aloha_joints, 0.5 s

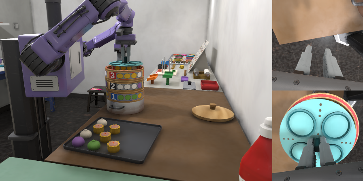R joints 131 2 80 92 -19 -99 30, 353 102 1153, 0 0 -100, -99 10 0, 15. L joints 133 104 71 134 39 149 -62, 317 389 1092, 0 0 -100, -57 -82 0, 28. Torso joints 785. Base. Camera 396 -1025 1303, 1 96 -27, 100 -1 0
[2.325, 1.810, 1.234, 2.333, 0.673, 2.600, -1.080, 0.30, 2.285, 0.038, 1.395, 1.608, -0.324, -1.726, 0.518, 0.16, 0.785, 0.000, 0.000, 0.000]

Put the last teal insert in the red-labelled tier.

[2.324, 1.812, 1.236, 2.334, 0.671, 2.602, -1.083, 0.30, 2.206, 0.020, 1.356, 1.689, -0.468, -1.595, 0.529, 0.13, 0.785, 0.000, 0.000, 0.000]
